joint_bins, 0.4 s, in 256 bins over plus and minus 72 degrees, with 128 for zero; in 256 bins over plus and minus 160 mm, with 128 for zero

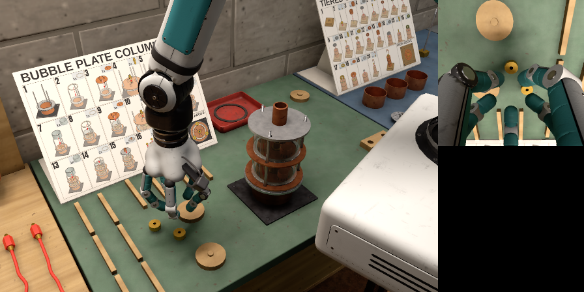R joints -19 38 120 0 23 1, 476 140 106, -1 -1 -100, 95 31 -1, 37, tips 0 -26 146, 25 -8 146, 16 21 147, -16 22 146, -26 -8 147. Torso joints 814. Base. Camera 38 544 679, 51 -62 -60, -77 -64 0

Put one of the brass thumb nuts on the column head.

128 130 127 128 127 128 60 128 128 128 128 128 128 128 128 128 128 128 128 128 128 128 128 128 128 128
